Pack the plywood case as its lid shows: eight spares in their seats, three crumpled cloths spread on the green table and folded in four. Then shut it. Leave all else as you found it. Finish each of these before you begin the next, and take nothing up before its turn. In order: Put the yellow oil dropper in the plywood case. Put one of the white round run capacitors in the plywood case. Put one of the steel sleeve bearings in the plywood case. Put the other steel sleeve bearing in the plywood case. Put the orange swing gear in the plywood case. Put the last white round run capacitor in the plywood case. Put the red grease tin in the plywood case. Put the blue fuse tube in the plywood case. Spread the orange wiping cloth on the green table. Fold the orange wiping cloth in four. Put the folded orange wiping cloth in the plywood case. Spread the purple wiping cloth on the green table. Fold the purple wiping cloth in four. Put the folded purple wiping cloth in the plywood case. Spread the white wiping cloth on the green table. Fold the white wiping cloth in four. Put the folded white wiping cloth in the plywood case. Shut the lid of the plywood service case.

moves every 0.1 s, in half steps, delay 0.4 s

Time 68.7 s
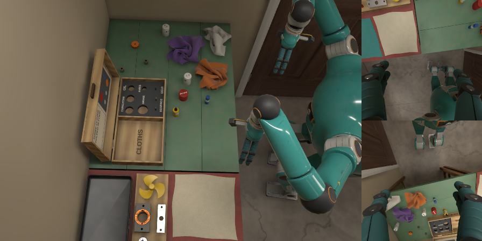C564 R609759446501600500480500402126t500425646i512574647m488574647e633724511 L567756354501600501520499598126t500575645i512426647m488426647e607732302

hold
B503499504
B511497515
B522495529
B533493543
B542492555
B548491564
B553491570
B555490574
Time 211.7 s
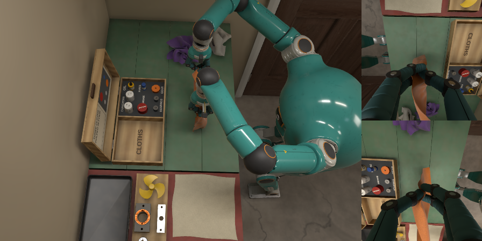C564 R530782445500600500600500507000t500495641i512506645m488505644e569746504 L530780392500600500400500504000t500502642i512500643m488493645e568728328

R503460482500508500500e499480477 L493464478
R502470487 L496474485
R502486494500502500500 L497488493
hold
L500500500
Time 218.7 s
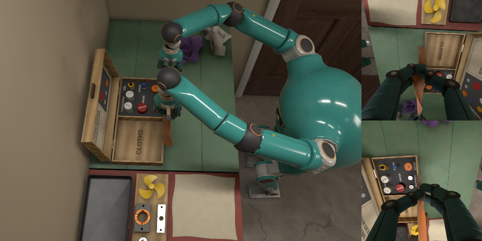C564 R503783439499600500600501499000t500495641i512506645m488505644e561745484 L500771383500600500400500502000t500502642i512500643m488493645e561734345

R527534507 L526530491
R530532506 L527528492e509494467
R530534506 L529528491
R530532506 L530528492
R530532506 L530528492
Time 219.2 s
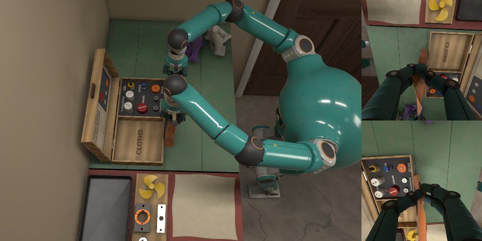C564 R509792440499600500600501499000t500495641i512506645m488505644e562748492 L506780383500600500400500502000t500502642i512500643m488493645e562735334

R529530508 L529528494
R529530508e509502521 L529528494
R530528506 L530528492
R530528506 L532528493
R528530505 L532528493
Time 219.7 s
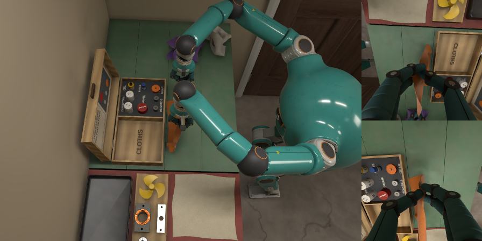C564 R517800439499600500600501499000t500495641i512506645m488505644e563751498 L514788383500600500400500502000t500502642i512500643m488493645e564735327

R528530505 L532528493
R530528506 L532528493
R530528506 L532526493
R530528506 L531526495
R530530506 L531528495
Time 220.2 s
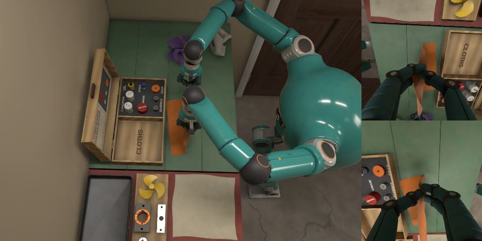C564 R524807439499600500600501499000t500495641i512506645m488505644e565752502 L522795383500600500400500502000t500502642i512500643m488493645e565735322

R530528506 L532528493
R531528505 L532528493
R529528504 L532528493
R528530505e506504512 L532528493
R530528506e508502513 L533528494
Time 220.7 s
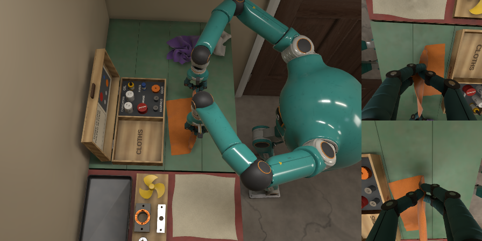C564 R531814439499600500600501499000t500495641i512506645m488505644e567754506 L530803383500600500400500502000t500502642i512500643m488493645e566737318

R531528505e506504512 L532528496500500500500
R531528505 L532530496
R529528504500500500500 L533528494
R531528505 L533528494e506500492
R531526505 L532528496
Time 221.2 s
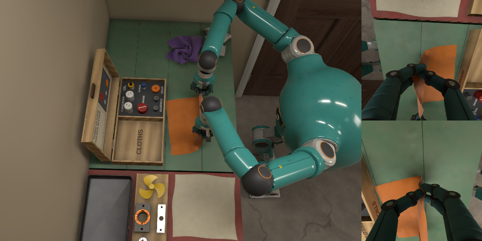C564 R539821439500600500600500498000t500495641i512506645m488505644e568756508 L538810382500600500400500502000t500502642i512500643m488493645e567738315

R528524505 L532528496
R524520504 L533528494
R522518503 L533528494
R519516504 L533528494
R517514504 L535528495
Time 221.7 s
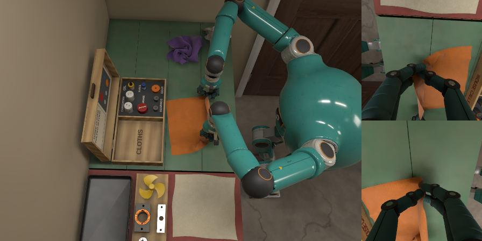C564 R547828439499600500600501499000t500495641i512506645m488505644e568758510 L546818382499600500400499502000t500502642i512500643m488493645e567739314

R517510504 L535528495
R517508504 L535528495
R514508505 L535526495
R514508505 L537526496
R512506504 L537524496e497500505
